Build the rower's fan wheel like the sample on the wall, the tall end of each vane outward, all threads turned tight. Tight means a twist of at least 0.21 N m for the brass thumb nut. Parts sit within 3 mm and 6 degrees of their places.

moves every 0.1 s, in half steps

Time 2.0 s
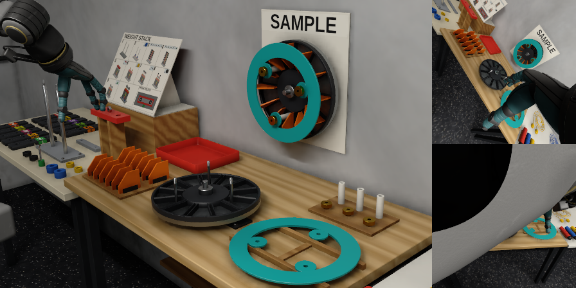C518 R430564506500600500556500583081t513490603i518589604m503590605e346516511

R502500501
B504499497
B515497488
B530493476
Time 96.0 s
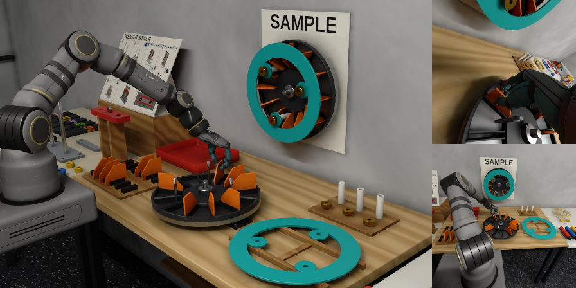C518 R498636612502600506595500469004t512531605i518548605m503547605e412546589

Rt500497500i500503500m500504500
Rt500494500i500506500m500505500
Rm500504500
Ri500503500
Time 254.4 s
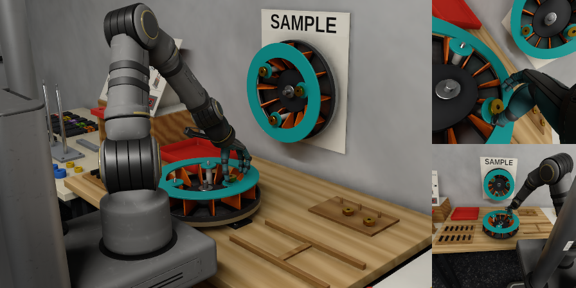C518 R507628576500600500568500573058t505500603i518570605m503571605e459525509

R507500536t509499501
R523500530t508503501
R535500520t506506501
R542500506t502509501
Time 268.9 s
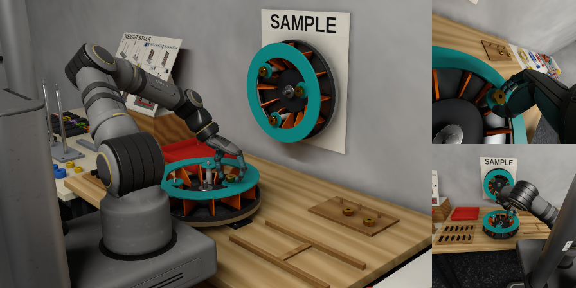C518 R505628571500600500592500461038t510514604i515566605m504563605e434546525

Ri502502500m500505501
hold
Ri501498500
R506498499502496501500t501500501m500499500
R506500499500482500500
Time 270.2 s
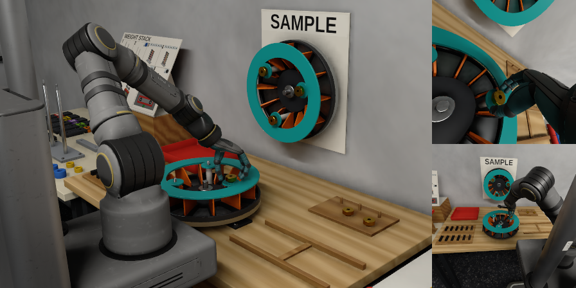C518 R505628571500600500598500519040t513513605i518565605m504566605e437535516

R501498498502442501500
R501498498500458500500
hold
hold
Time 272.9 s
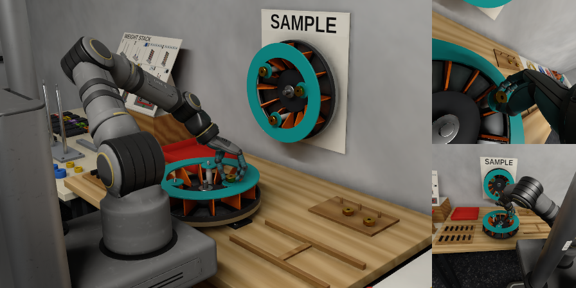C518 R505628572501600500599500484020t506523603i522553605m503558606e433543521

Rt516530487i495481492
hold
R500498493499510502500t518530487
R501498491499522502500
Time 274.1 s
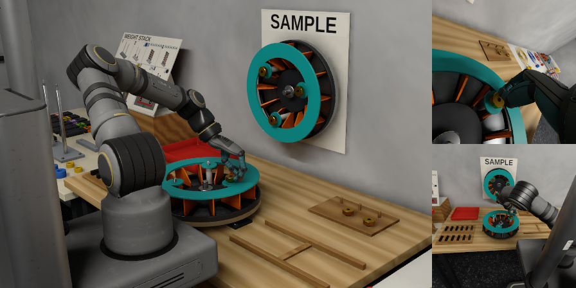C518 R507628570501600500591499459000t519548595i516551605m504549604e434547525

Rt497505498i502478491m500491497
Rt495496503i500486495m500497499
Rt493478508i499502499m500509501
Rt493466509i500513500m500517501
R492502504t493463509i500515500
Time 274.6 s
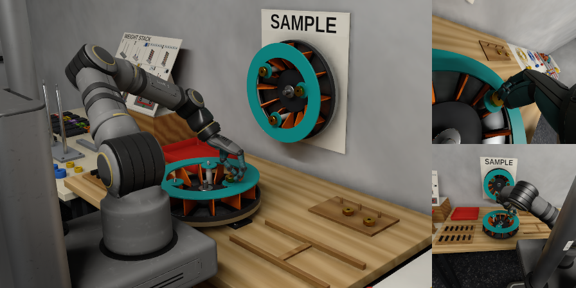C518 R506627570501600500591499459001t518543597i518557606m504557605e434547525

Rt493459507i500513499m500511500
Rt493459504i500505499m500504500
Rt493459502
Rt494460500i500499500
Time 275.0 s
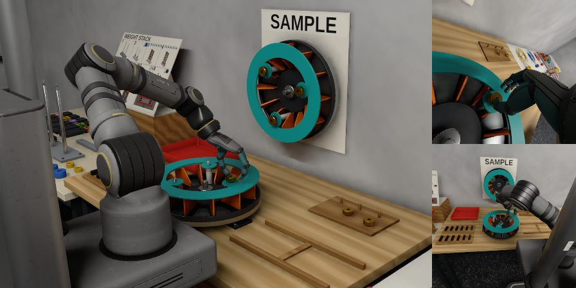C518 R506626570501600501591500459031t514523602i518568605m504567605e434546525

Rt494462498
Rt500498500
Rt502515502
Rt503518503
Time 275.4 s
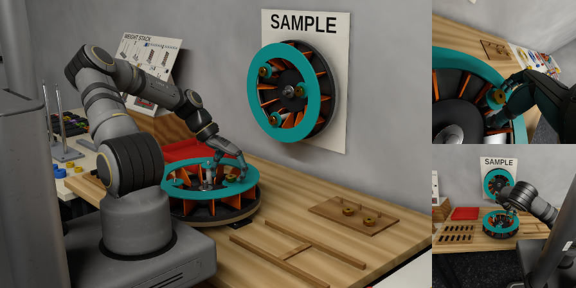C518 R505628571500600500592500460056t510498604i518567605m504567605e434547525

Rt502513501
Rt501507500
Rt501504500
hold
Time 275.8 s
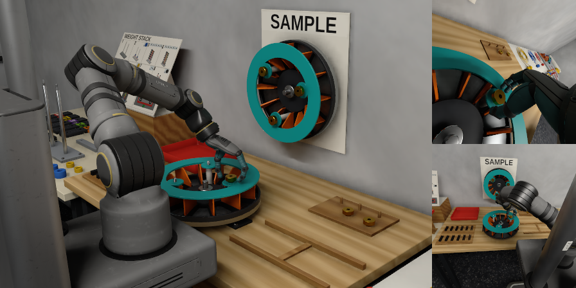C518 R505628571500600500592500460043t513511605i518567605m504567605e434547525

hold
R503496499
R501482498500498500500
R506464499500494500500
R522450495500482500500
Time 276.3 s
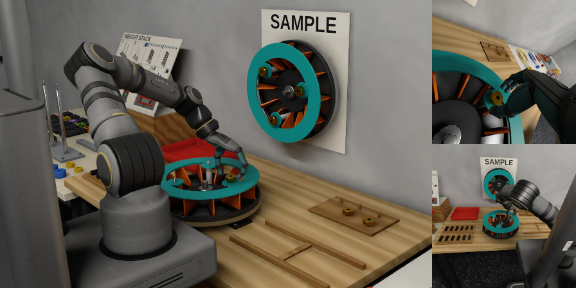C518 R505625571500600500592500462043t513511605i518567605m504567605e434546524

R546448492500470500500
R570462488500458500500
R584478486500454500500
R591492486500450500500
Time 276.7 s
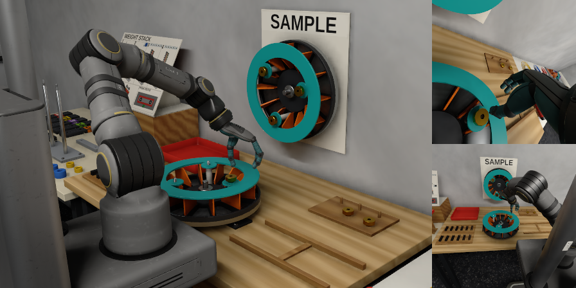C518 R516619569500600500599500483043t513511605i518567605m504567605e438539521

R594498485500450500500
R594500485500450500500
R594500485500452500500
R592500484502452501500
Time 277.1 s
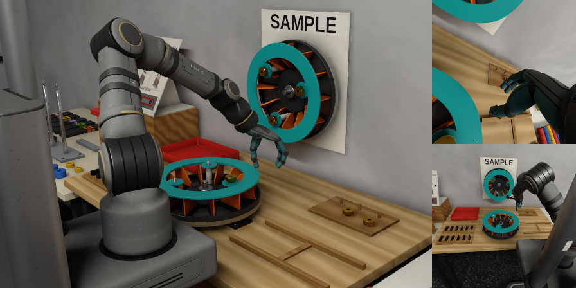C518 R529619567500600499600500508043t513511605i518567605m504567605e450534519

R594500485502452501500
R594498485502450501500
R594498485500450500500
R594498485501450498500
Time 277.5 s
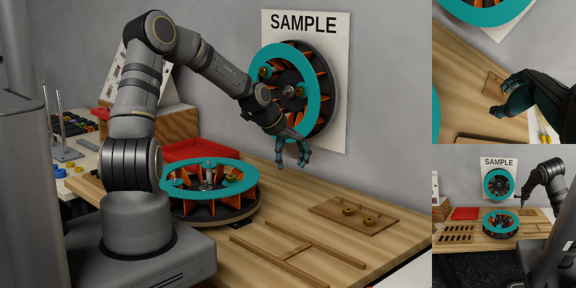C518 R546619565499600499592501538043t513511605i518567605m504567605e467530514

R595500483501450498500
R595502483503452499500
R595506483502452501500
R592514484502452501500
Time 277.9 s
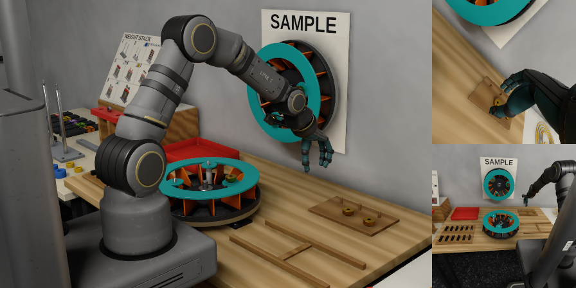C518 R561620562500600499578501562043t513511605i518567605m504567605e487530505

R589524484502450501500
R584536486503450499500
R576548486503450499500
R564560487503452499500
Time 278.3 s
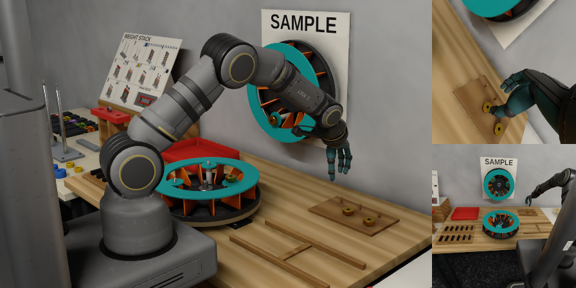C518 R574626560500600500558500581043t513511605i518567605m504567605e505540495

R550570490500454500500
R533572493500458500500
R519568496500466500500
R508556498500478500500
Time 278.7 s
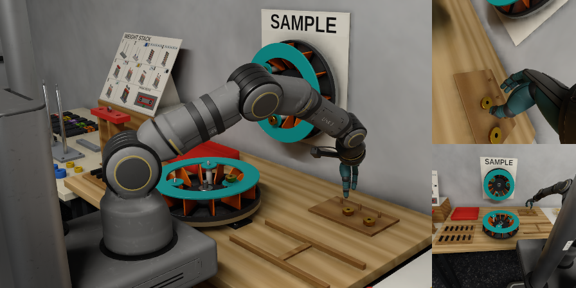C518 R580637559500600499538501592043t513511605i518567605m504567605e516554491

R501542498501488498500
R500524500
hold
R500502500
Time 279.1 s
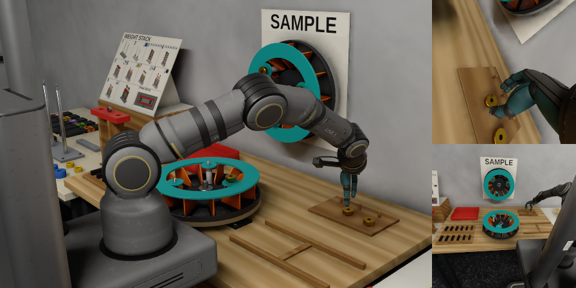C518 R580641559501600500535500594043t513511605i518567605m504567605e518559490

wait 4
R498498499
hold
hold
hold
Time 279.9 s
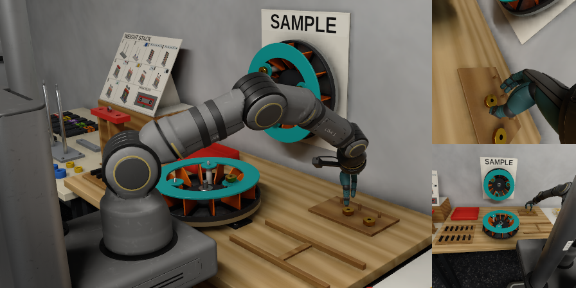C518 R580641559501600500535500594043t513511605i518567605m504567605e518559490

R500512500501498503500
R500524500
R500538500
R500542500
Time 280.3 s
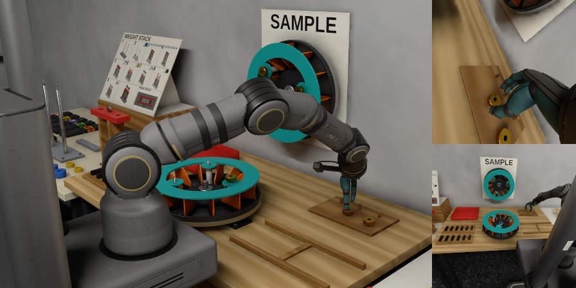C518 R580645559499600500534500594043t513511605i518567605m504567605e519561490

R499538502
R500530500
hold
hold
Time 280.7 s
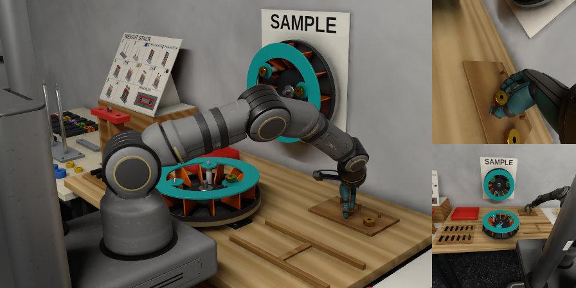C518 R580650559499600500534500594043t513511605i518567605m504567605e520565491

hold
R500500500
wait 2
Rt500504500i500495500m500495500
hold
Rt500505500i500495500m500495500
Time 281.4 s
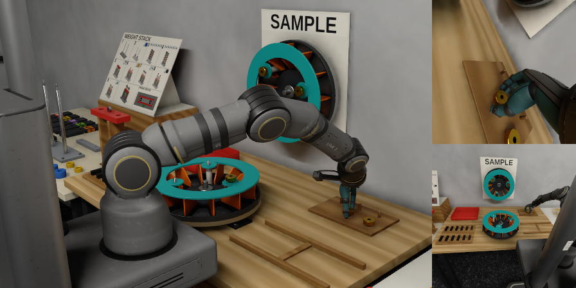C518 R580650559499600500534500594036t513514605i518563605m504563605e520565491

Rt500505500i500495500m500495500
Rt500505500i500496500m500495500
Rt500505500i500496500m500495500
Rt500505500i500496500m500495500
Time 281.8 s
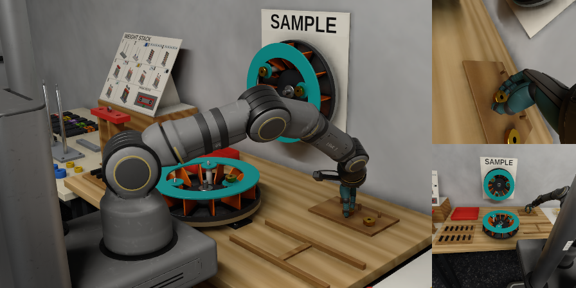C518 R580650559499600500534500594026t513519605i518558605m504558606e520565491

Rt500501500i500496500m500499500
Rt500503499i500499500m500499499
Rt500507498i500498499m500498499
Rt501512498i500496499m500496499
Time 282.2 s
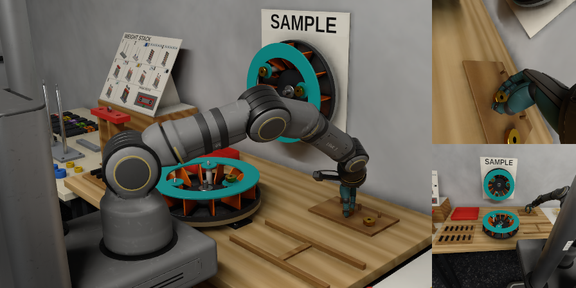C518 R580650559499600500534500594024t513520605i518557605m504557605e520565491

Rt501513497i499494498
R500488500t501511497m500495498
R500470500t500511497i499493498m500494498
R497438501
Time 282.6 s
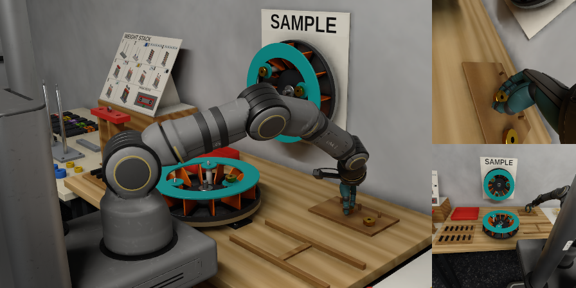C518 R580648559499600500534500594023t513521604i517557605m503557605e520564491

R492404504500496500500
R475382512500494500500
R449378526500492500500
R421396539500492500500
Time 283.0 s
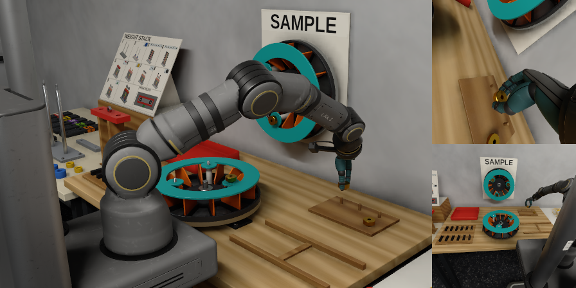C518 R575630562500600500531500595023t513521604i517557605m503557605e516553490

R398420550500490500500
R383446557500490500500
R374466561499490502500
R371480566499490502500
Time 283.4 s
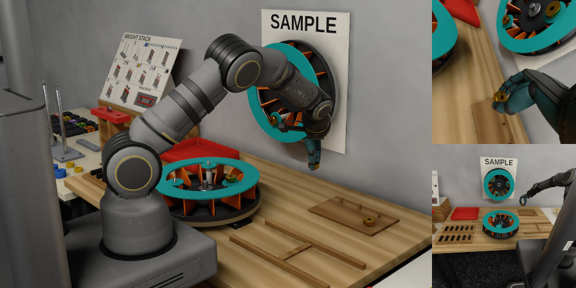C518 R556621571500600500526500597023t513521604i517557605m503557605e507541491

R368490566499490502500
R368496566500490500500
R369498565500490500500
R369500565500490500500
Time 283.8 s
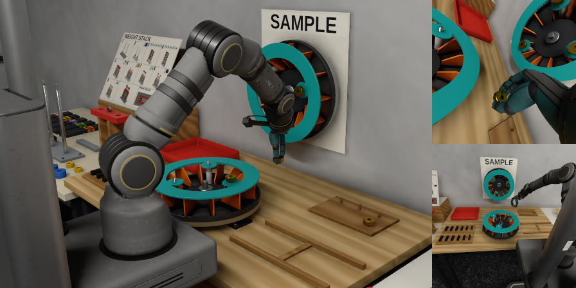C518 R534620582500600500521500598023t513521604i517557605m503557605e499534497

R371500566500490500500
R369500565500490500500
R369498565502490501500
R369498565502492501500
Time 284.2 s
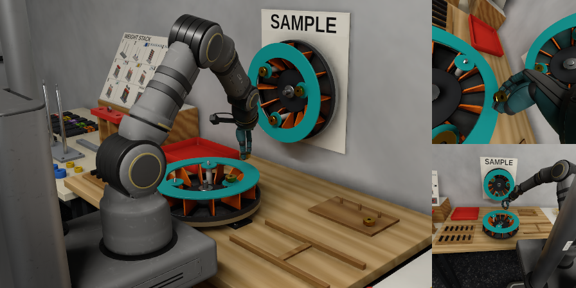C518 R513620593500600500515500599023t513521604i517557605m503557605e490532504

R372498564502492501500
R382500559500492500500
R399502551500492500500
R425508537
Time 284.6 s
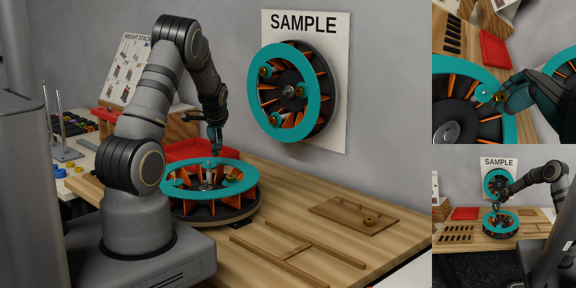C518 R494621603500600500511500599023t513521604i517557605m503557605e480531511

R457516522500496500500
R480516508
R496512502t499511497
hold
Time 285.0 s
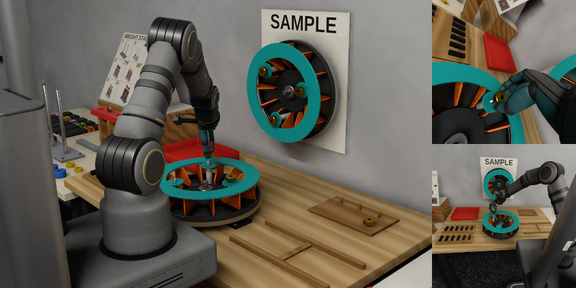C518 R490623605500600500510500600023t513521604i517557605m503557605e478533514

hold
hold
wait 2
R502498497
hold
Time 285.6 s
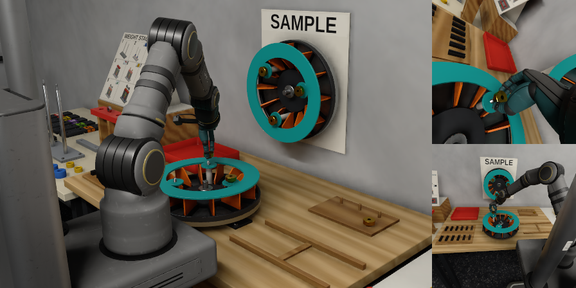C518 R490623605500600500510500600023t512521604i517557605m503557605e478533515

R504498498
hold
hold
hold
R498502499
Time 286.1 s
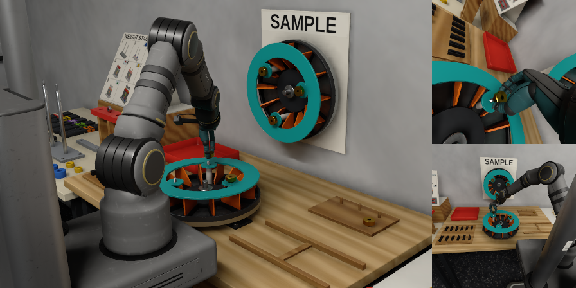C518 R490623605500600500510500600023t512521604i517557605m503557605e478533514

R498508499
R498512499
R501514498
R501512498
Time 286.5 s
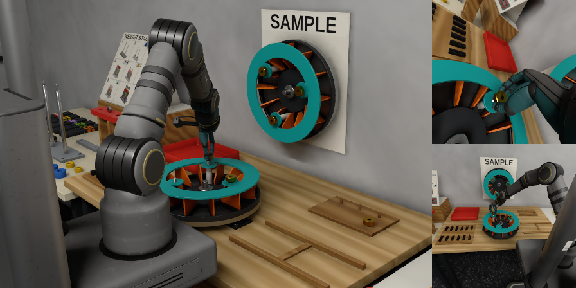C518 R490625605500600500510500600023t512521604i517557605m503557605e478533515

R501512498
R501510498
R501508498
hold
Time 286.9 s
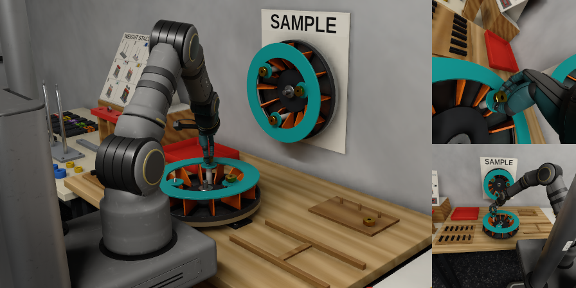C518 R490627605500600500510500600023t512521604i517557605m503557605e479534516

hold
R504500498
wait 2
R506498502t500506499i500497499m500497499
R506494506t499500500i500499500m500499500
R498494518t500499500i500501500m500501500
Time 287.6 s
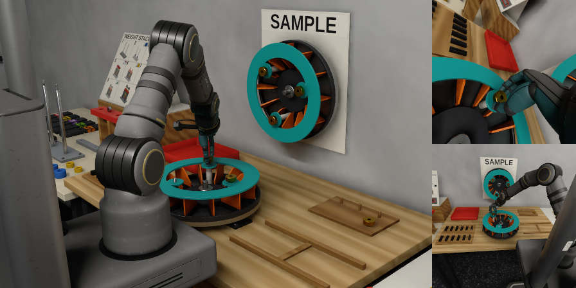C518 R490627605500600500510500600025t512520605i517557605m503557605e479534516

R489494528t500499500i500502500m500502500
R484496539t499500499i500503500m500504500
R485496545t500503499i500504500m500504500
R497496548t501501499i500509500m500509500
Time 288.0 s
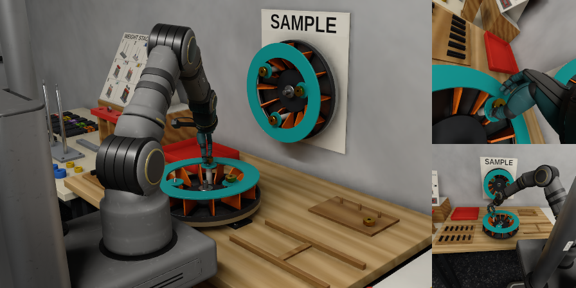C518 R488627610500600499510501600040t512507605i517559605m503560605e477536519

R513498547t500501500i500511501m500511500
R529498536t497502500
R537498520
R541498503t492505500
